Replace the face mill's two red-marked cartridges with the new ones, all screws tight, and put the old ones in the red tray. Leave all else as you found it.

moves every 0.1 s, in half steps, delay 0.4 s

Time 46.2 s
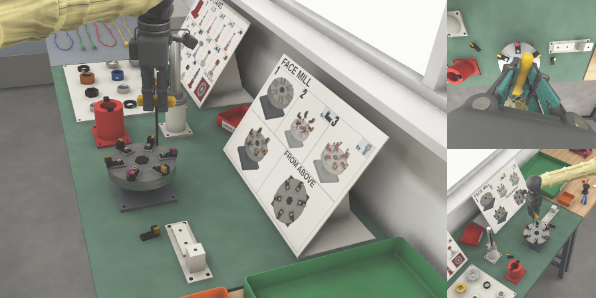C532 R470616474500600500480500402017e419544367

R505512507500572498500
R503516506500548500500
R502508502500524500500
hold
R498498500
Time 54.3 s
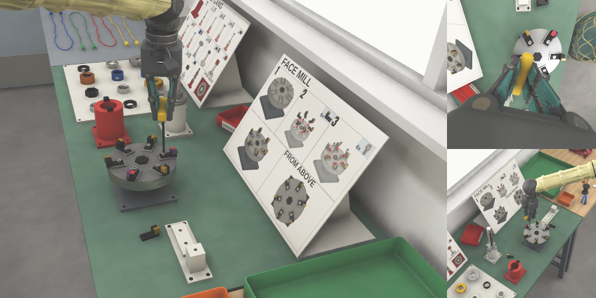C532 R473623477500600500400500495017e410536379

hold
hold
R498502500500456498500
R498502502500410498500
R500502500500394502500
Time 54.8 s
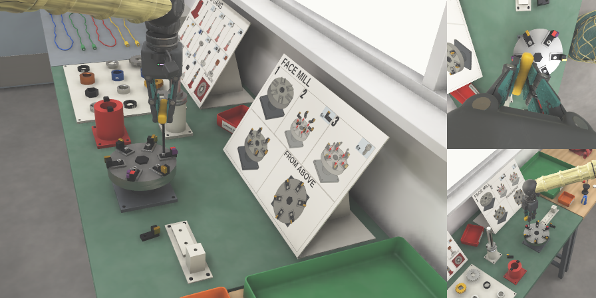C532 R473624477500600500400500495017e410536379

R502502500501392504500
R500502500502392502500
R500502500502392500500
R500502500500392502500
R500502502500392502500
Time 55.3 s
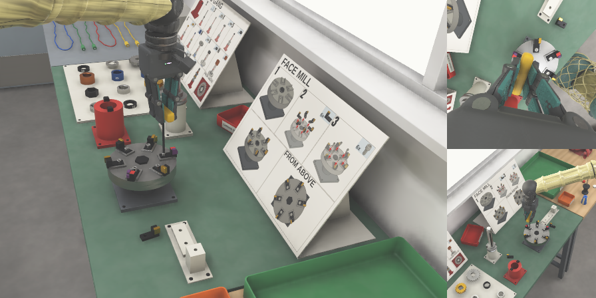C532 R473624478500600499430500429017e417543374

R500502500500392502500
R500502500502392502500
R500502500502392502500
R500502500500392502500
R498502500500392500500
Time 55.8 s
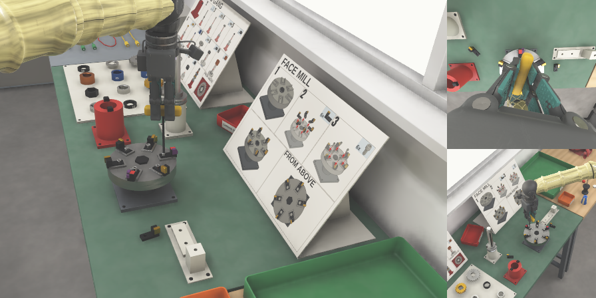C532 R473624478501600499525499403017e425554368

R498502500500392502500
R500502500500394502500
R500502500500396502500
R498502500500398502500
R498502498500396502500
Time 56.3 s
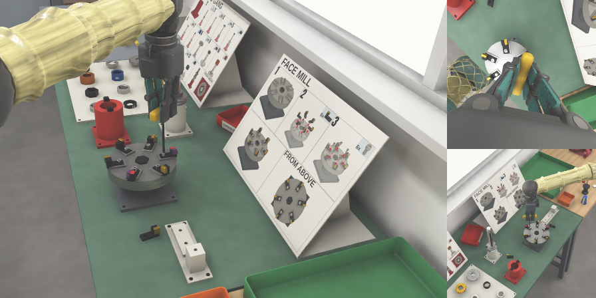C532 R473624478501600499596499471017e431563365

R500502498500396502500
R500502498500398502500
R500502500500398502500
R500502500500396500500
R500502500500396500500
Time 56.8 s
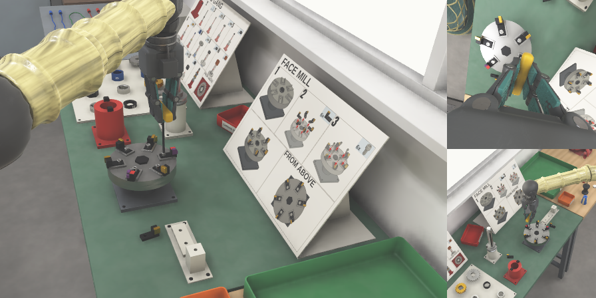C532 R473624477500600500570500571017e435571364

R500502500500396500500
R500502500500398500500
R500502500500398500500
R500500500500420500500
R500494500500468500500
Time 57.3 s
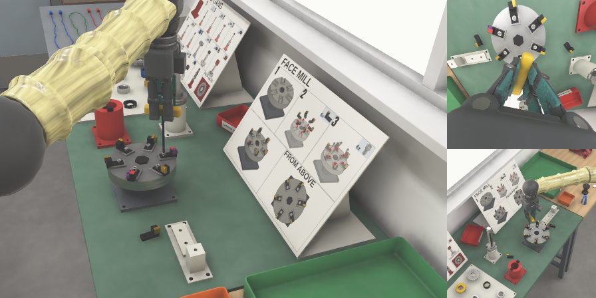C532 R473624477500600500480500598017e438577363

R500490500500510500500
R500488500500532500500
R498492500500552500500
R498496500500578500500
R500498500500596498500
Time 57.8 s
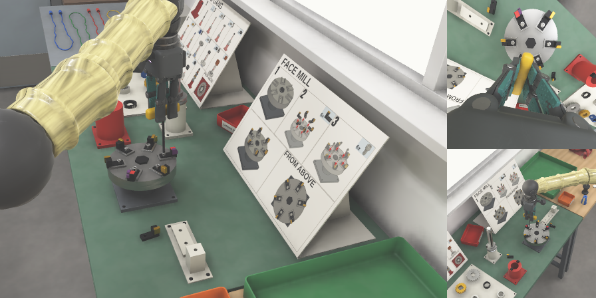C532 R473623477500600500447500585017e439580363

R498498500500600498500
R498498502502600500500
R500500502502600500500
R500500500500600500500
R498498500500602500500
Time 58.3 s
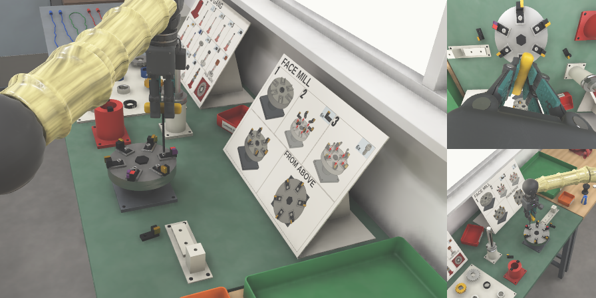C532 R473622477500600500525500597017e437574363

R498498500500604500500
R500498500500604500500
R500500500500606500500
R500498502502606498500
R500498502500606498500
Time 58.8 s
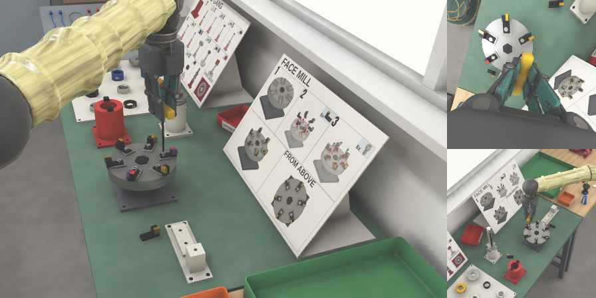C532 R473622477500600500594500533017e434567364

R500498500500606500500
R500500500500606500500
R500498500502604500500
R500498500500604500500
R500498500500604500500
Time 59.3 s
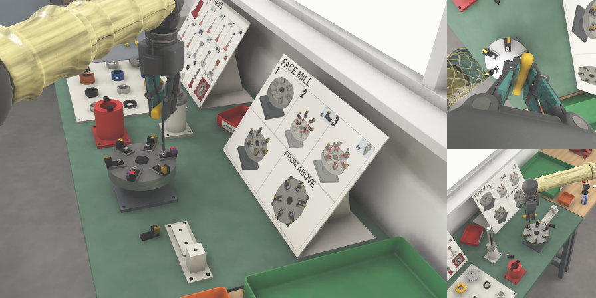C532 R473622478500600500578500437017e429559366

R500500500500606500500
R500498498500606498500
R500498498500608498500
R498498500500610500500
R498498500500610500500
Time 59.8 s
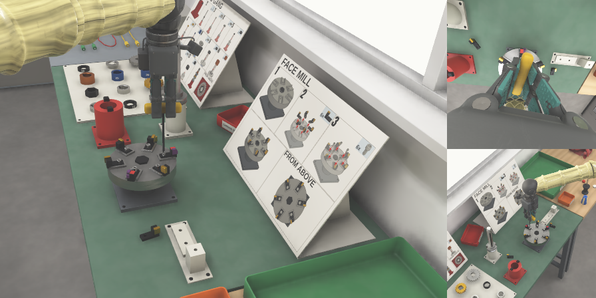C532 R473622477500600500488500401017e423550369

R500500500500610500500
R500498500500610500500
R498498500500598500500
R498500500500554500500
R500500498500516500500
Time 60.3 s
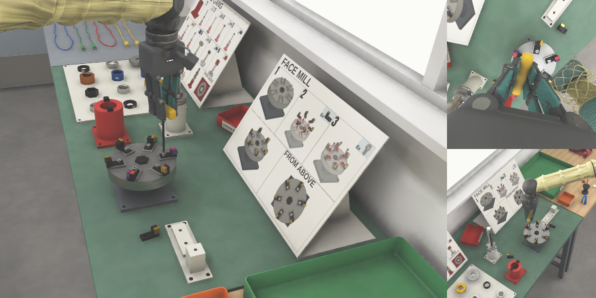C532 R473622477500600500412500452017e415540375

R502504498
R500506500
R498508502
R498508502
hold
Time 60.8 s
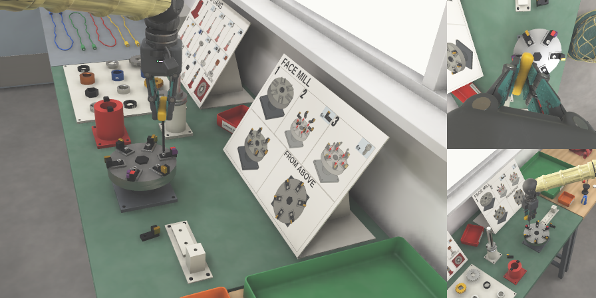C532 R473623477500600501400500496017e410536379

hold
R500502500500454500500
R500502500500408500500
R500502500500394502500
R500502500500392502500
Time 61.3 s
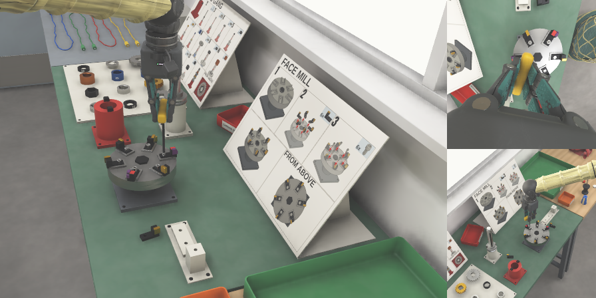C532 R473624477500600500400500491017e410536379

R500502500502392502500
R500502500502392502500
R500502500502392502500
R500502502500392502500
R500502502500392502500
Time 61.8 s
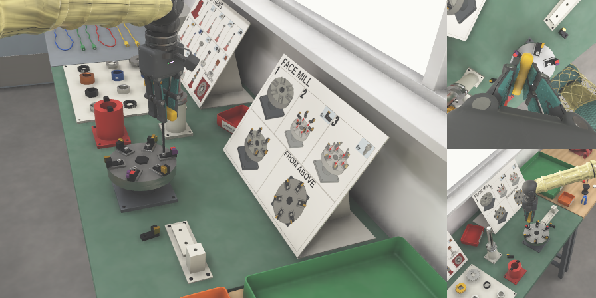C532 R473624478501600499446500416017e419546372

R498502500502392502500
R498502500502392502500
R500502500502392502500
R500502500500392502500
R498502500500392502500
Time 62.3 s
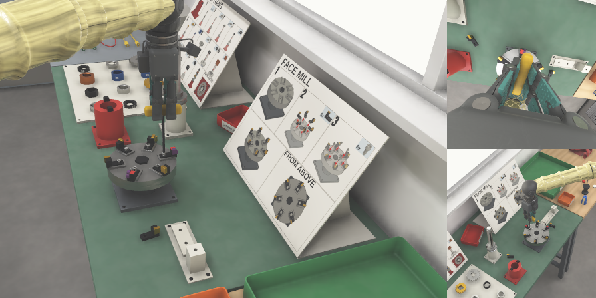C532 R473624478501600499544499410017e427556367

R498502500500394502500
R498502500500396502500
R500502500500398502500
R500502498500398502500
R500502498500398502500
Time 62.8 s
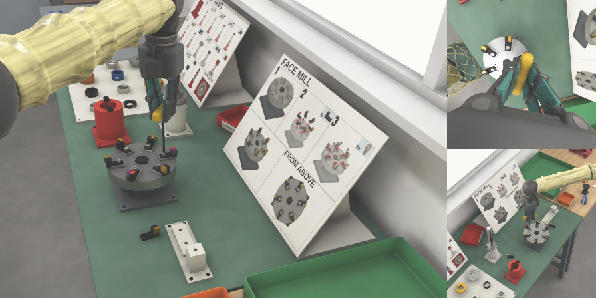C532 R473624478501600500600499501017e432565365

R500502498500396502500
R500502500500396500500
R500502500500396500500
R500502500500398500500
R500502500500398500500
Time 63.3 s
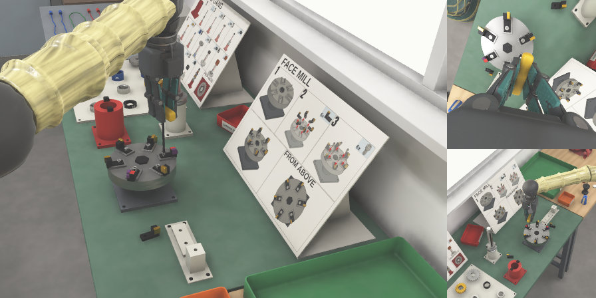C532 R473624477500600500563500578017e436573363

R500502500500398500500
R500502500500396500500
R500500500500420500500
R500494500500470500500
R500490500500510500500
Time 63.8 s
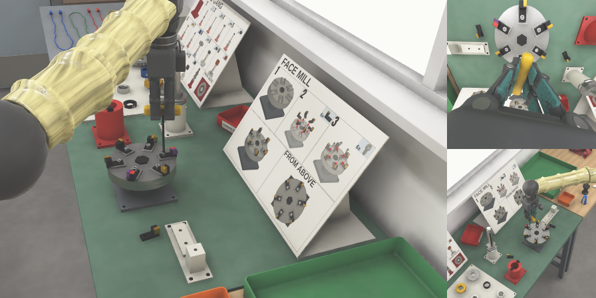C532 R473624477500600500471500596017e439579363

R500488500500532500500
R500492500500554500500
R500496500500578500500
R498498500502594500500
R498498500502600500500
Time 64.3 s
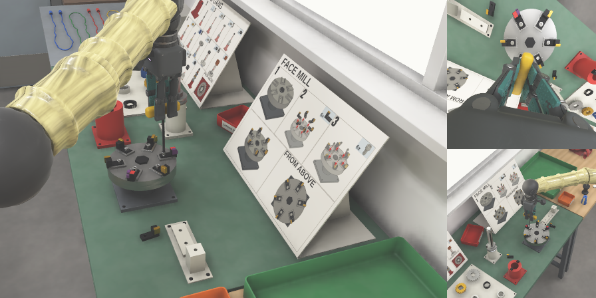C532 R473622477500600500450500587017e439579363

R498498500500600500500
R500500502500600500500
R498500502500600500500
R500498500500602500500
R500498500500604500500
